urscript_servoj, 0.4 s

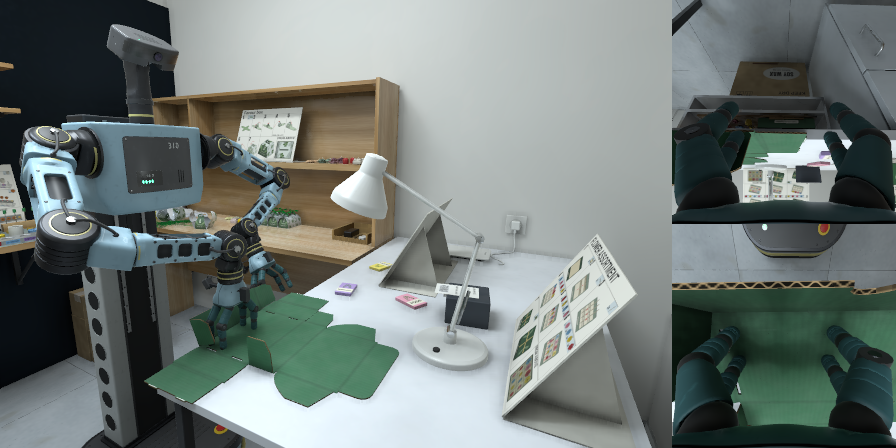R joints 54 24 -87 95 56 -82 -18, 394 -41 761, 1 0 -100, -2 100 0, 90, tips 19 -54 131, 19 53 131, -19 52 131, -19 -53 131. L joints 19 69 -83 134 -7 -65 1, 312 224 755, 54 1 -84, -2 100 0, 95, tips 19 56 131, 19 -55 131, -19 -55 131, -19 56 131. Torso joints 703. Base. Camera 1018 -640 1212, -48 85 -21, 87 49 1
servoj([0.9456, 0.4141, -1.5140, 1.6612, 0.9780, -1.4267, -0.3174]) # right
rq_move(49) # right
set_thumb([0.019, -0.054, 0.131]) # right
set_index([0.019, 0.053, 0.131]) # right
set_middle([-0.019, 0.052, 0.131]) # right
set_ring([-0.019, -0.053, 0.131]) # right
servoj([0.3378, 1.2058, -1.4426, 2.3370, -0.1203, -1.1418, 0.0242]) # left
rq_move(39) # left
set_thumb([0.019, 0.056, 0.131]) # left
set_index([0.019, -0.055, 0.131]) # left
set_middle([-0.019, -0.055, 0.131]) # left
set_ring([-0.019, 0.056, 0.131]) # left
set_torso([0.703])
set_base([0.000, 0.000, 0.0000])

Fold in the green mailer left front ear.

servoj([0.9354, 0.4053, -1.5233, 1.6339, 0.9716, -1.4114, -0.3262]) # right
rq_move(53) # right
set_thumb([0.019, -0.051, 0.131]) # right
set_index([0.019, 0.054, 0.131]) # right
set_middle([-0.019, 0.056, 0.130]) # right
set_ring([-0.019, -0.053, 0.132]) # right
servoj([0.4687, 1.1420, -1.3587, 2.3144, 0.1646, -1.1944, -0.1309]) # left
rq_move(38) # left
set_index([0.019, -0.056, 0.131]) # left
set_middle([-0.019, -0.056, 0.131]) # left
set_torso([0.702])
